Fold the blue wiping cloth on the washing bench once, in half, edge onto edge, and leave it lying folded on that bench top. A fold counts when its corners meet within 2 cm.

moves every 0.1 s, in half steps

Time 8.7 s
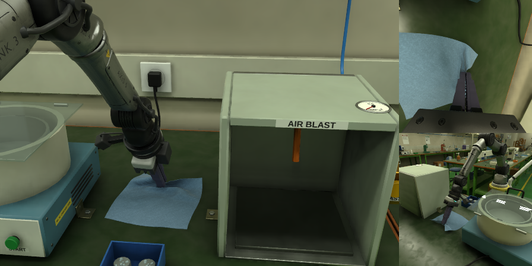C524 R482615439514584553518445582002e461511357

R501496476539500490500
R500496472539500490500
R498498470537500490500
R494498466535500492500
R490496463533500492500
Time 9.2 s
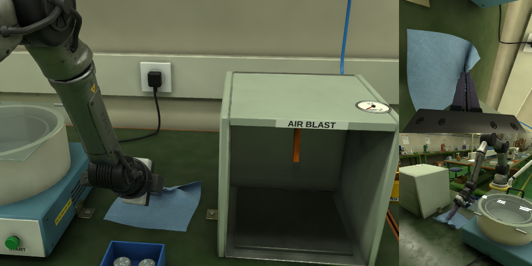C524 R482614431519562576513422561001e461511350

R486494459518500497500
R482496457500500502500
R480498459488500503500
R478502461482500505500
R482502465480500507500
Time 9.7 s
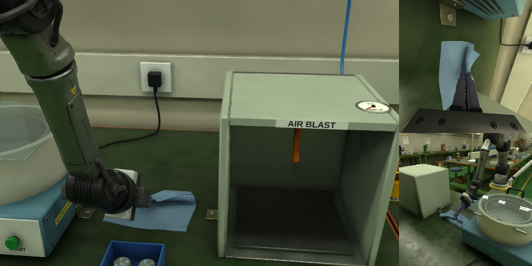C524 R476614419519564575514423562001e458507345

R488502473482500507500
R493502486488498503500
R496500496
hold
hold
hold
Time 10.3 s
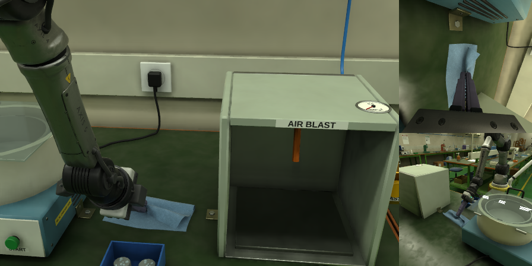C524 R475614416517570570515428568001e457504343

R500504498
R500506494500502500510
R498502492500502500508
R498496494500500500512
R498490492
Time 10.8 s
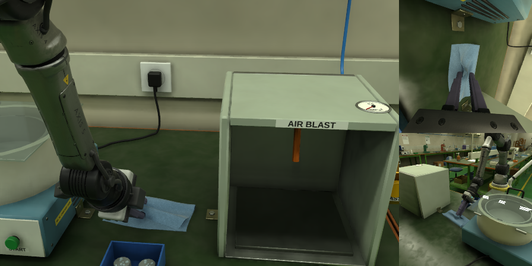C524 R474614414517570570516428568018e457503343

R497486486500500500509
R495472480
R495464476
R497474482
hold
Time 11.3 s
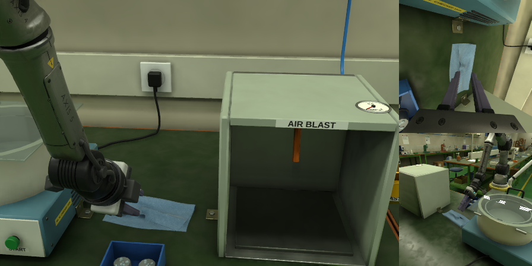C524 R473608409517569570516428568026e456498336

hold
hold
R497468488496500502508
R493436476492500502516
R494420474492500502500
R495422476492500502507
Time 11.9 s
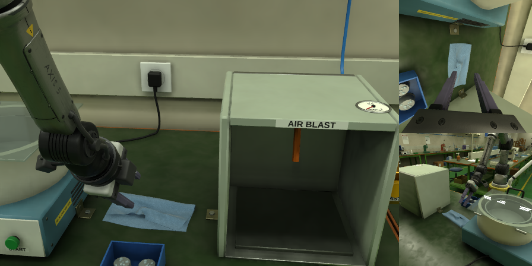C524 R472596405516572567516431571042e453489326

R497436484492500502500
R498454492494500502500
R500476498
hold
hold
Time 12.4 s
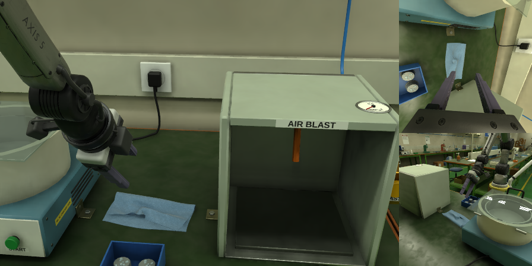C524 R472586403516575564517434573048e451483317

hold
hold
hold
hold
hold
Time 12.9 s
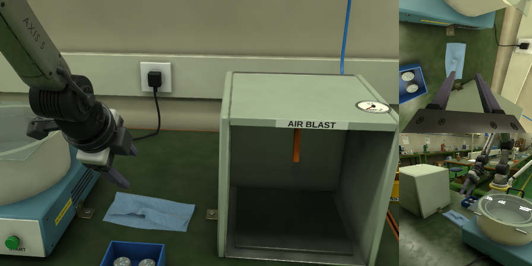C524 R472586403516575564517434573048e451483317

hold
hold
hold
hold
hold
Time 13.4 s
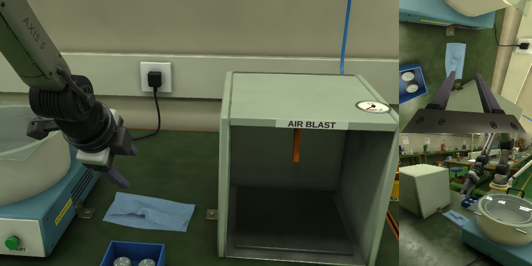C524 R472586403516575564517434573048e451483317

done
